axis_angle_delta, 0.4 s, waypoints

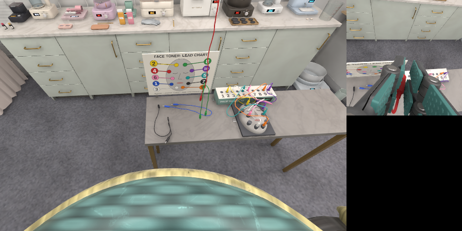R 731 -146 701, 61 -17 -77, -27 -96 0, 11. Base. Camera 124 -1 810, 60 0 -80, 0 -100 0

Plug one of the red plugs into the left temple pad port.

position: 0.0 0.0 0.0; gripper: 0.2
base: 0.0 0.0 0.0
